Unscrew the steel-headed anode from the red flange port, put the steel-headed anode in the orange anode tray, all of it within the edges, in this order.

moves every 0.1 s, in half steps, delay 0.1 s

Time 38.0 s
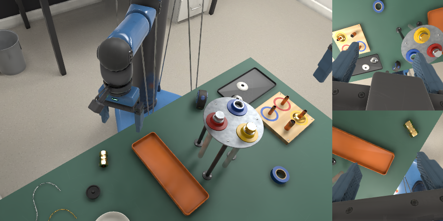C553 R491658353507599486406511532094e502614439 L616597354502599490402499478094e599570432

hold
B499498500
B496493500
B493485500
L494498499 B490478500
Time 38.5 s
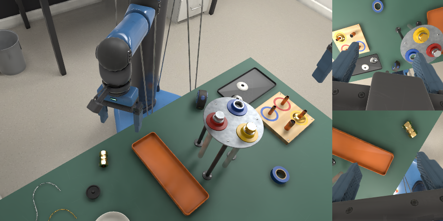C553 R489657353506599485406511532094e501614438 L615597354501599490402499478094e597570431

R492502498 B487472501
B484468501
B482464500
B481462500
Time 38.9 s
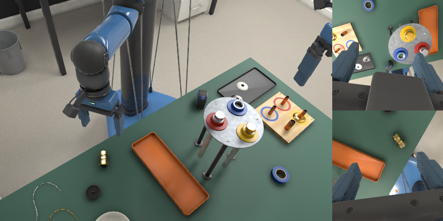C553 R475658348507599486406511532094e489614435 L600597349502599490402499478094e585570428

B481461501
B482461501
B482463500
B484467500
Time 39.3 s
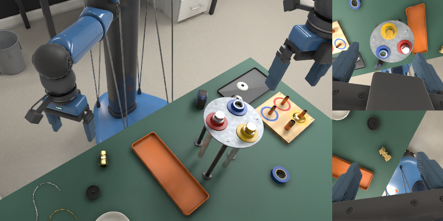C553 R457657343507599485406511532094e471614429 L582597344502599490402499478094e567570423

B486471500
B489476501
B492483501
B495491500
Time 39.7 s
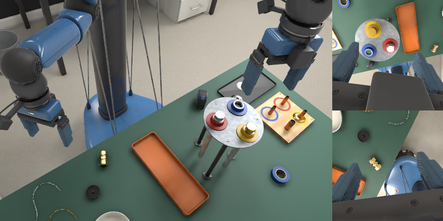C553 R444658339507599486406512532094e457614425 L569597340502599490403500478094e553570419

hold
hold
hold
hold
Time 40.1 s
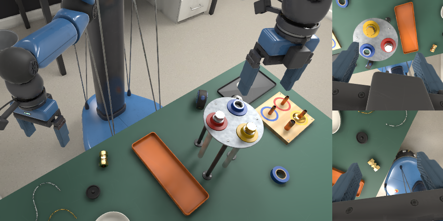C553 R443657339507599486406511532094e454614424 L568597340502599490402499478094e551570418

hold
hold
hold
hold
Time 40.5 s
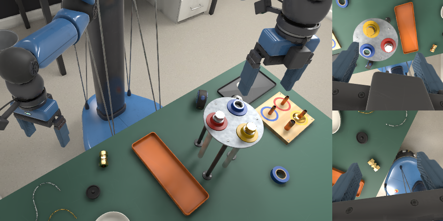C553 R443658339507599486406511532094e454614424 L568597340502599490402499478094e551570418

hold
R523494504501516498500 L510500499494498499500
R546490508505532496500 L517500498487498495500
R569486512507546492500 L532500509483494493500
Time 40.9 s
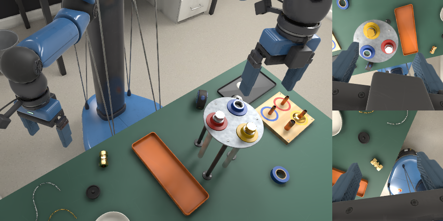C553 R446657339507599486409512540094e454614425 L569597340503599486403499477094e551570418

R588482516508554491493 L549498523481490494500
R598480517508560491500 L562494540482486492500
R602478519509564489488 L568494555483484493500
R603480517509566489500 L568494562482484492500
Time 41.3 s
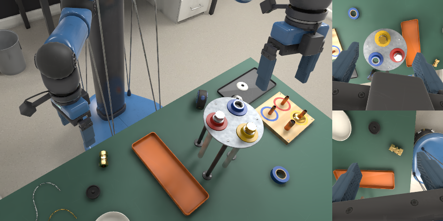C553 R466653342507599488434514574094e453614426 L580596346510596474405501469094e554579426

R602480515510570490484 L566492561478484490500
R601480512510572490500 L564492562480484491500
R601480512509572492494 L564492562483484493500
R602480515509572492500 L561492558482486495500
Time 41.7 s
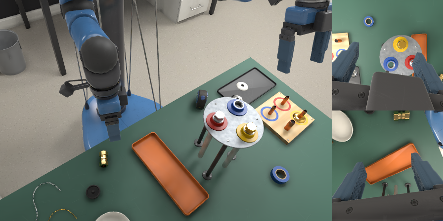C553 R488649345508599491482511598071e453614422 L595594360520590461410501457094e558590438

R602478519509572492495 L557494553481486494500
R602476519509572492500 L543494541485490494500
R602476519509572492496 L526494527490494494500
R600478518509574492500 L512496511
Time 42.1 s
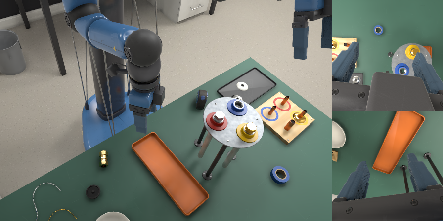C553 R510644349509599492536504593061e459613414 L606593370527583452414499450094e560597448

R600480518509576492500 L502500504498498499500
R601480516511580493500
R602480515512584491500
R602482515511590493500
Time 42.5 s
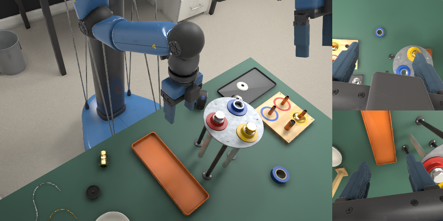C553 R532640353510599494582496557061e469611407 L607593371529582451414499449094e560598450

R599484515511594493500
R591486515508592493500
R579490515508584493500
R559496513507566495500
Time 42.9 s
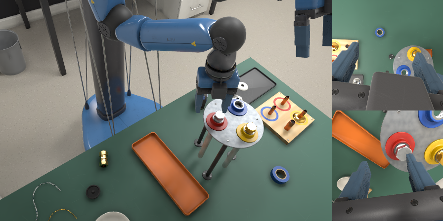C553 R553637356510599494599490491061e483607401 L607593371529582451414499449094e560598450

R539502508505544496500
R517502503501522498500
hold
hold
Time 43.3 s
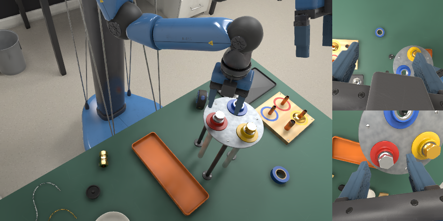C553 R560637357510599494592489464061e489604400 L607593371529582451414499449094e560598450

R500500500501500498500
hold
hold
R496516495504500509487
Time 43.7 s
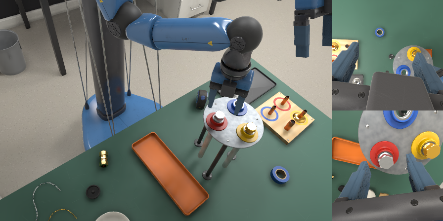C553 R560637357510599494592488463061e489604400 L607593371529582451414499449094e560598450

R494532490509500517478
R496538491510498515500
R497536494507498508500
R499522497
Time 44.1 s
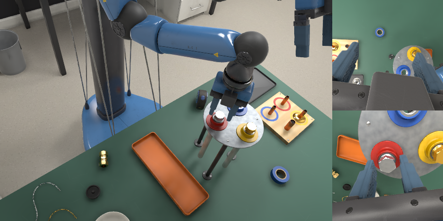C553 R559644356501600500593499464039e492602397 L607593371529582451414499449094e560598450

hold
R499498502
R499498502499500502461 L499498502
hold
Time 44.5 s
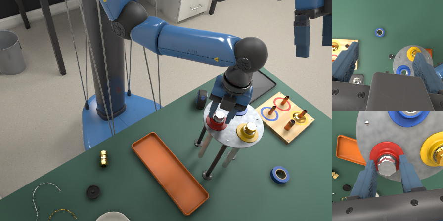C553 R559646355500600500593500464039e493601397 L607593371529582451414499449094e560598450

R500500500500500500500
hold
hold
hold
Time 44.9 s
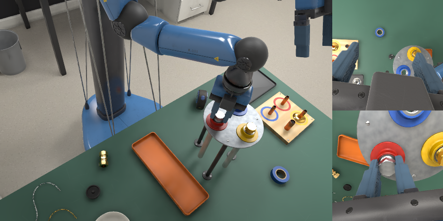C553 R559646355499600500593501464027e493601397 L607592371529582451414499449094e560598450

hold
hold
R501500498498486499500
R501500498498470499500
R501500498500452500500
